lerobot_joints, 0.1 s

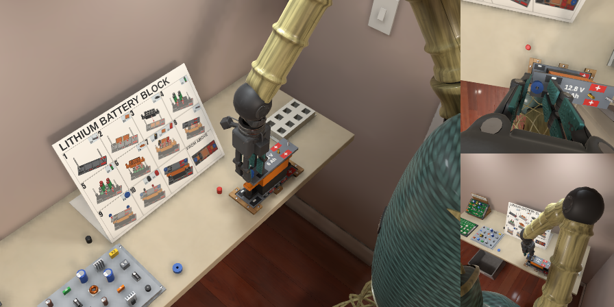R joints 148 10 25 130 -44 -32 82, 543 -87 984, 0 -1 -100, -43 -90 1, 33. Torso joints 643. Camera 238 683 1964, 28 -60 -75, -91 -42 0
{"j1.pos": 148.1, "j2.pos": 10.3, "j3.pos": 25.2, "j4.pos": 129.7, "j5.pos": -44.2, "j6.pos": -31.9, "j7.pos": 82.0, "grip.pos": 29, "t1.pos": 643.4}

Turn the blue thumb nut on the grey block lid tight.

{"j1.pos": 145.0, "j2.pos": 16.1, "j3.pos": 29.5, "j4.pos": 129.6, "j5.pos": -53.2, "j6.pos": -37.3, "j7.pos": 61.8, "grip.pos": 29, "t1.pos": 643.1}
